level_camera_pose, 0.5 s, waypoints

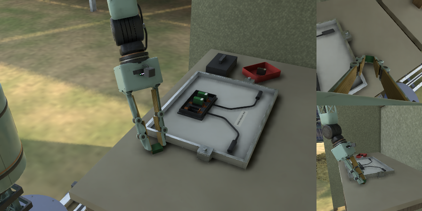R -22 611 723, 22 86 -45, -90 0 -44, 35. Base. Camera 635, -1 56 83, 100 1 0
R495653431522586455410500456035 B500500500

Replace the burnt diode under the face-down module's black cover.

R495647430515592464408499462000
